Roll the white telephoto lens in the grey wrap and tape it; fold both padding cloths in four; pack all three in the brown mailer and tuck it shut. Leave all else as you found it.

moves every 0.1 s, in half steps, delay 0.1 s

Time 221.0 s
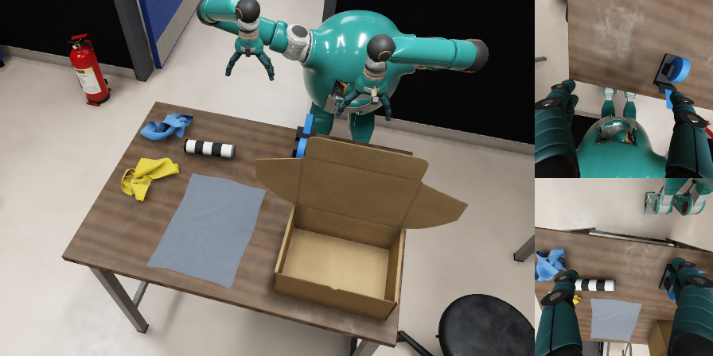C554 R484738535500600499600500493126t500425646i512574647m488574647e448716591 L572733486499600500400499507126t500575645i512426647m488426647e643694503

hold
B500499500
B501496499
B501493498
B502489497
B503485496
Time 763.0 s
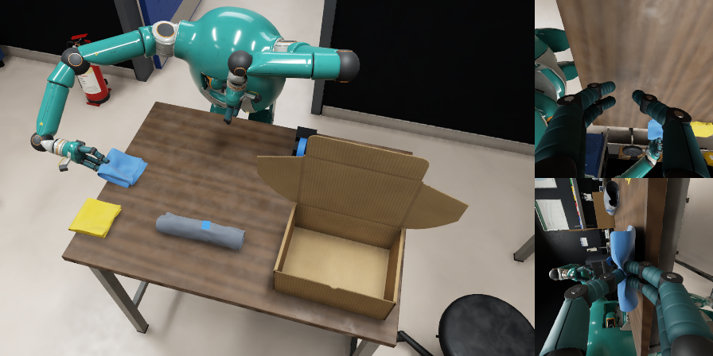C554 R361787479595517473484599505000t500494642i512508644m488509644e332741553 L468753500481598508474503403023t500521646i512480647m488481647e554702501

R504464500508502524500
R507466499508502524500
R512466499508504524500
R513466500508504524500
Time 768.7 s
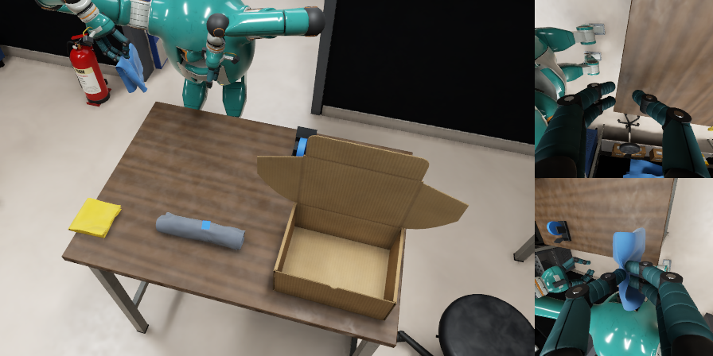C554 R383719534546588491413547517000t500495642i512509645m488509645e312701590 L447753546480598506488503401023t500521646i512480647m488481647e532703559

Ri500484493 B473469515
B475471513
Rm500483492 B478475512
Rt500517490 B481479510
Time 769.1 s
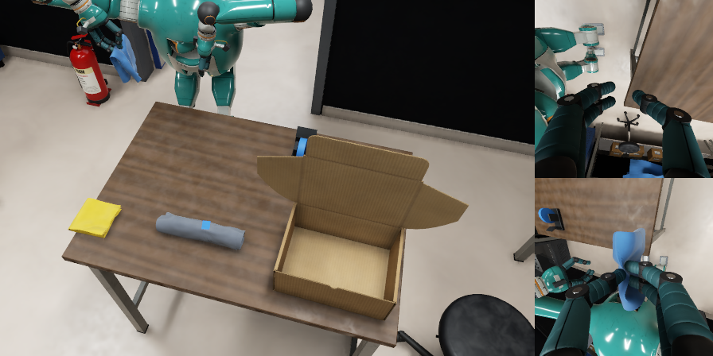C554 R375719546546588493413547514000t500495642i512508645m488509645e302701598 L439753560480598505493503400023t500521646i512480647m488481647e523702577

Ri500484492 B485483508
B489487506
B493492504
B497496502
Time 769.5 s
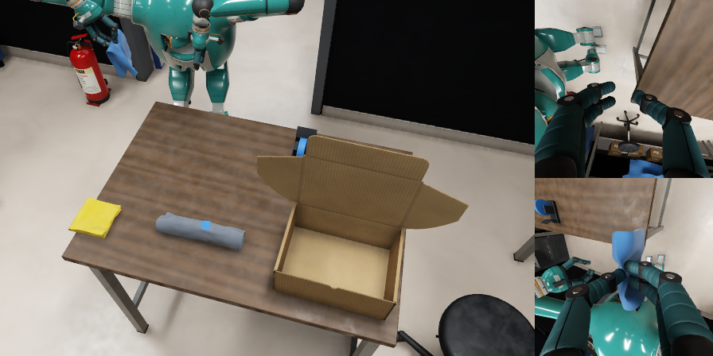C554 R370719553546588494412547511000t500494642i512508645m488509645e296701602 L434753569480598504495503400023t500521646i512480647m488481647e518702587

B499498502
B500497503
B501495505
B501492507
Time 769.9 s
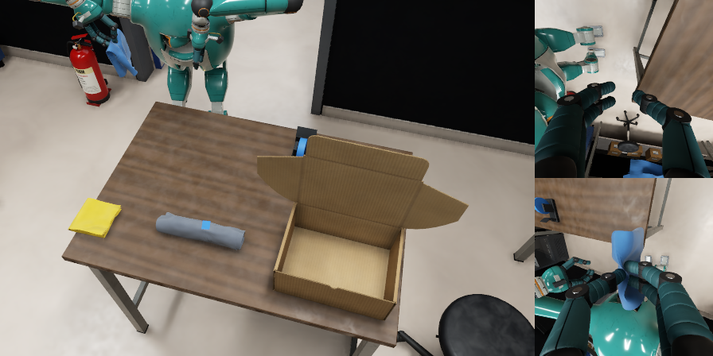C554 R370719553546588494412547511000t500494642i512508645m488509645e295701602 L434753569479598504496503400023t500521646i512480647m488481647e517702589

B501489509
B501486512
B501484514
B501482516
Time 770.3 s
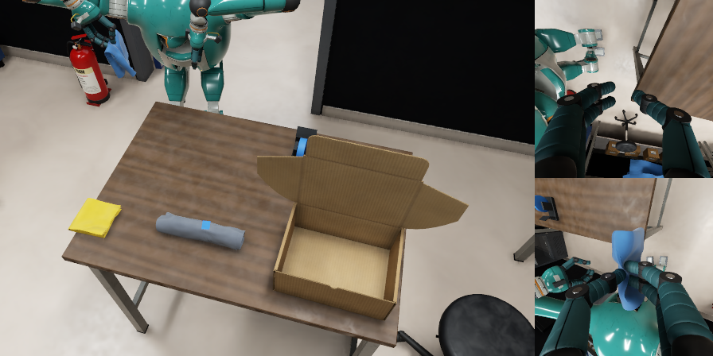C554 R369719551546588496412547508000t500494642i512508645m488509645e293701599 L432753570479598503499503400023t500521646i512480647m488481647e514703591

B501480518
B502477520
B502475521
B502474523
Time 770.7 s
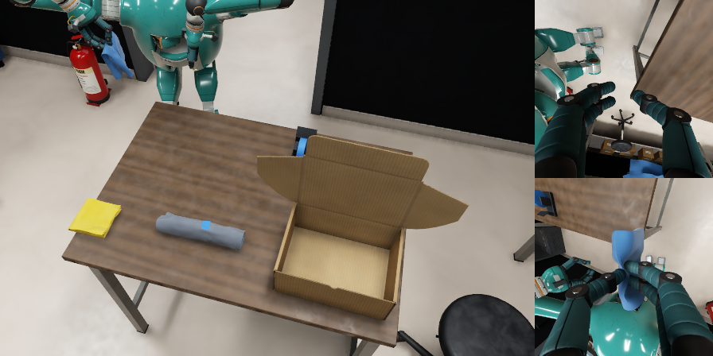C554 R366719549547588498412547503000t500494642i512508645m488509645e288701592 L428753571479598502504503400023t500521646i512480647m488481647e509703597

B502472525
B503470527
B503468528
B503467529
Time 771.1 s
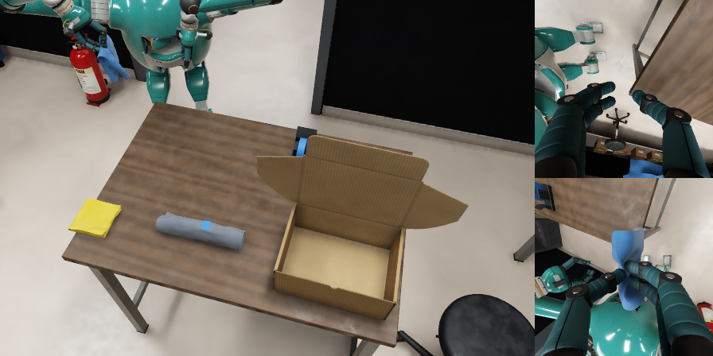C554 R363719545547588502412547497000t500494642i512508645m488509645e281701582 L423753571479598501511503401023t500521646i512480647m488481647e502703603

B503466530
B503465531
B503463532
B504462534
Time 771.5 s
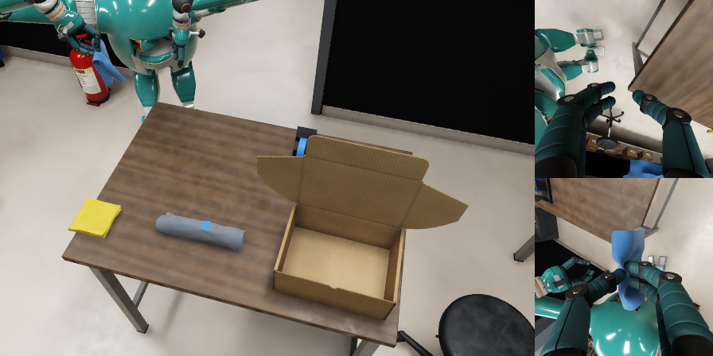C554 R359719540546588506412547489000t500494642i512508645m488509645e275701570 L417753572479598499520503402023t500521646i512480647m488481647e492703611

B504461535
B504461535
B504461534
B504460535
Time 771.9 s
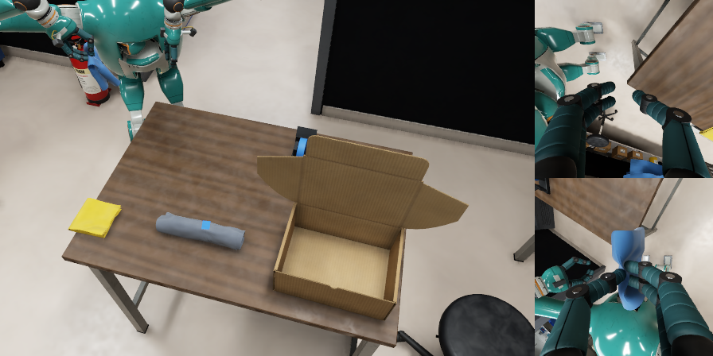C554 R355719534545588511414547480000t500494642i512508645m488509645e268701555 L409753571479598497530503405023t500521646i512480647m488481647e481703618

B504460536
B504460536
B503460535
B503460535
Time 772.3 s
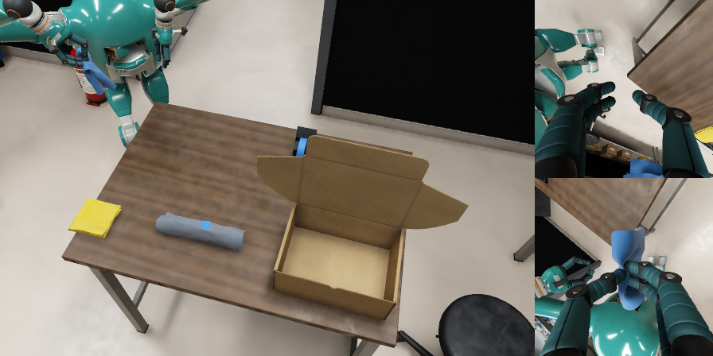C554 R352719527544588516417547471000t500494642i512508645m488509645e264701539 L402753570480598494540503409023t500521646i512480647m488481647e468703625

B504460535
B504461534
B504462533
B503463533
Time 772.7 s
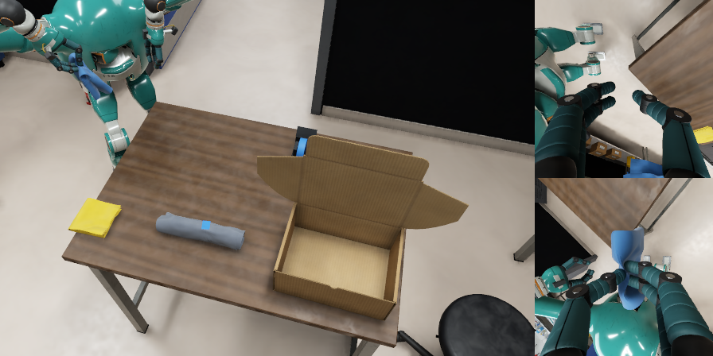C554 R349719521542588520420547462000t500495642i512508645m488509645e260701523 L395753569480598492550503413023t500521646i512480647m488481647e455703629

B503464532
B503466531
B503466530
B503468528
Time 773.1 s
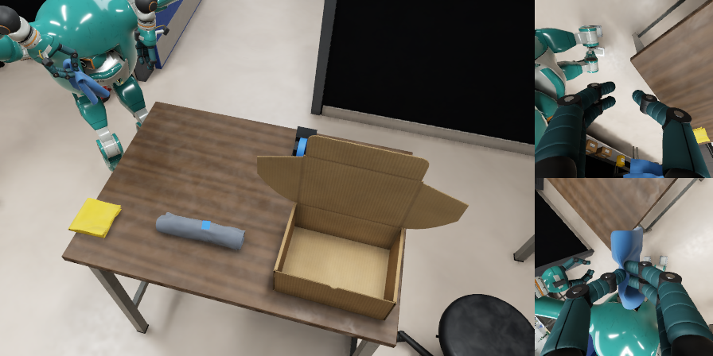C554 R348719514540588524424547455000t500495642i512508645m488509645e259701508 L388753566481598491558503419023t500521646i512480647m488481647e442703633

B503470526
B503472525
B502473524
B502475522
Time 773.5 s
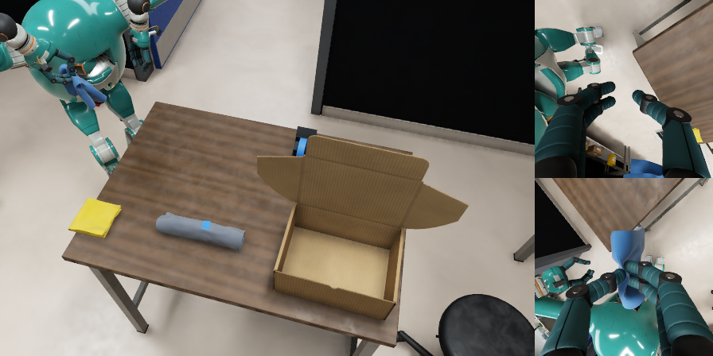C554 R347719509538588527428547449000t500495642i512508645m488509645e259701495 L384753564482598489564503423023t500521646i512480647m488481647e431703634

B502477520
B502479518
B501482516
B501484515
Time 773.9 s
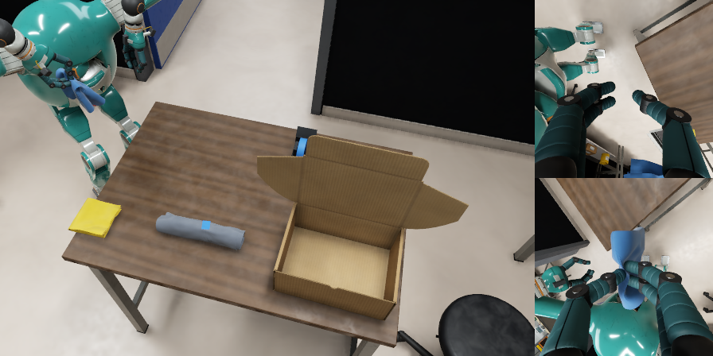C554 R347719504536588530431547444000t500495642i512508645m488509645e260701485 L379753562483598488569503428023t500521646i512480647m488481647e423703635

B501486512
B501489510
B501491508
L502500501 B500494506
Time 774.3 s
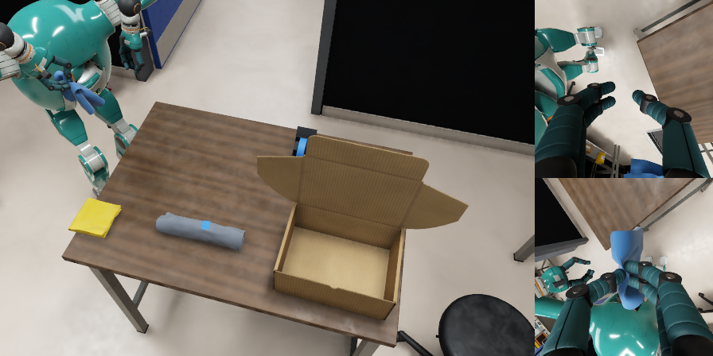C554 R347719502535588531433547442000t500495642i512508645m488509645e261701479 L377753560483598487571503430023t500521646i512480647m488481647e418703635

B500496503
R499500502
B500499501
B500498502
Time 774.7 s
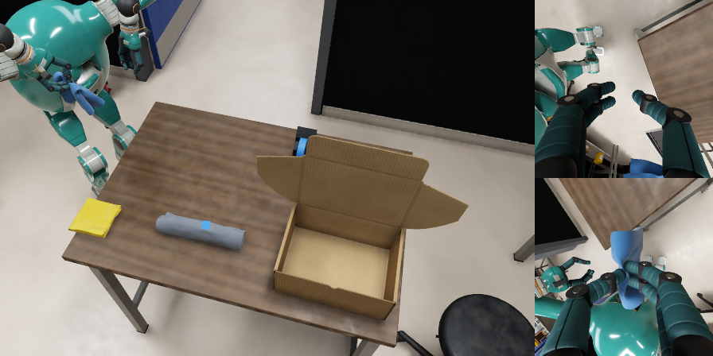C554 R347719501535588531434547441000t500495642i512508645m488509645e261701477 L376753560484598487573503431023t500521646i512480647m488481647e416702635

B500496503
B500494504
B500492506
B500490507
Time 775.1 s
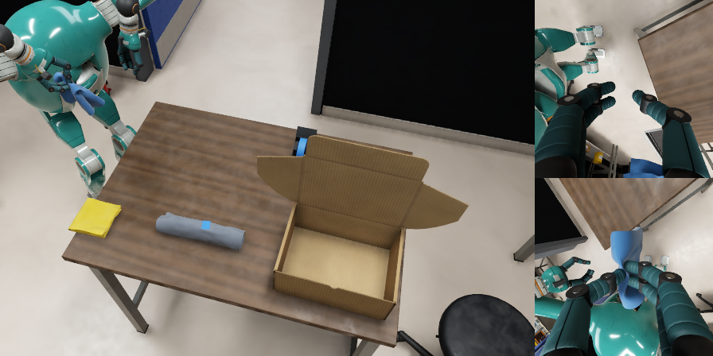C554 R347719500534588532435547440000t500495642i512508645m488509645e261701476 L376753559484598487573503432023t500521646i512480647m488481647e415703635

B500488508
B499487509
B499486510
B500484511
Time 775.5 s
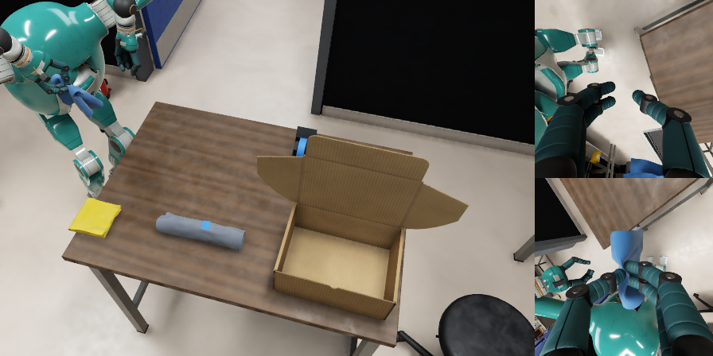C554 R346719498534588532436547439000t500495642i512508645m488509645e260701472 L374753558484598487575503434023t500521646i512480647m488481647e411703635

B500483513
B500481514
B500479515
B500478515
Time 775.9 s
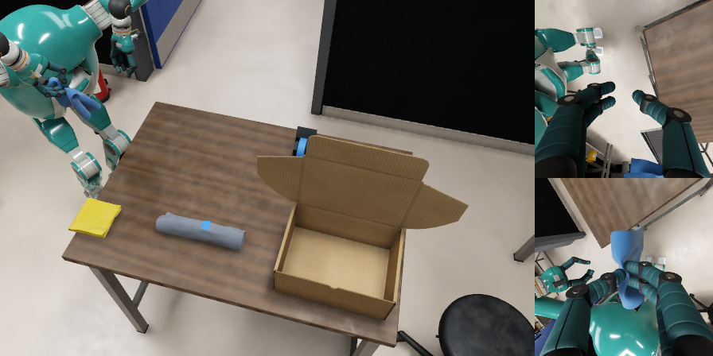C554 R345719496533588534438547437000t500495642i512508645m488509645e260701465 L371753556484598486577503436023t500521646i512480647m488481647e405703634

B499477517
B499475518
B500473519
B500472520
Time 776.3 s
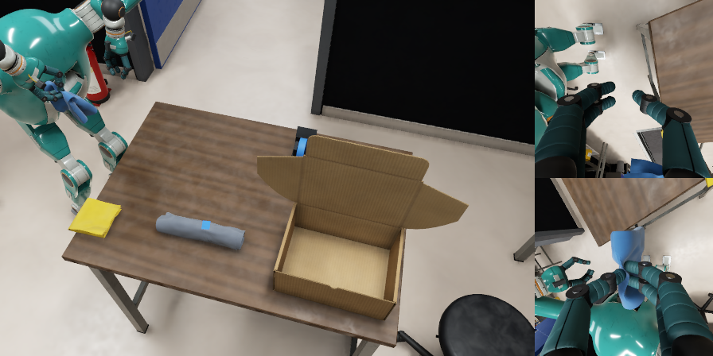C554 R343719491531588535442547433000t500495642i512508645m488509645e260701457 L366753553485598485580503440023t500521646i512480647m488481647e396703632

B500471520
B500470521
B499469522
B499468523
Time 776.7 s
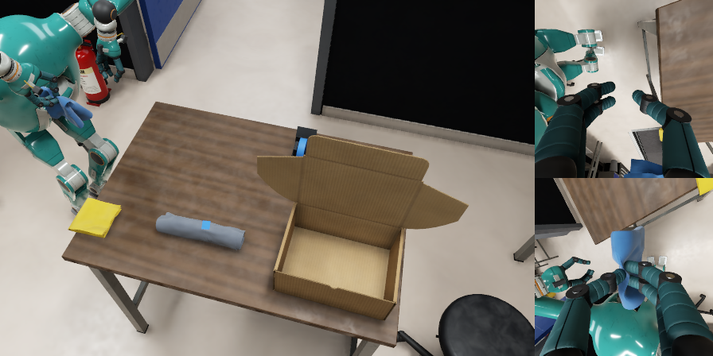C554 R342719485528588537446547430000t500495642i512508645m488509645e261701446 L360753548486598484584503445023t500521646i512480647m488481647e386703630

B500467524
B500466525
B500465525
B500464526
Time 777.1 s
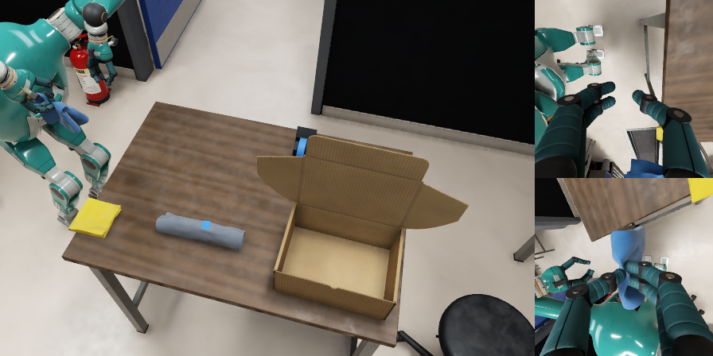C554 R340719479526588539451547426000t500495642i512508645m488509645e263701434 L354753543487598483587503452023t500521646i512480647m488481647e374703626

B500463526
B500462527
B500462528
B500461528
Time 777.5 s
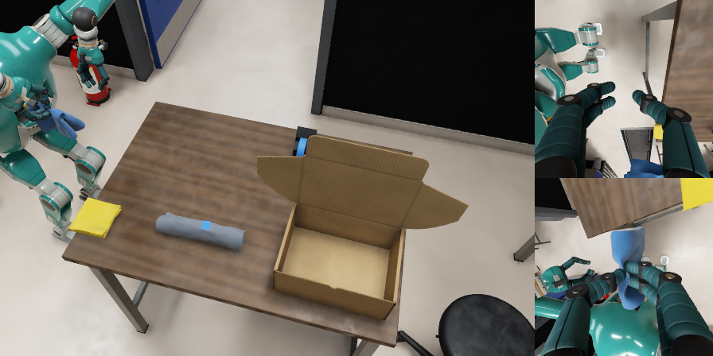C554 R340719471522588541457547423000t500495642i512508645m488509645e266701421 L348753537489598482591503459023t500521646i512480647m488481647e362703621

B500461528
B500460528
B499459529
B499460529
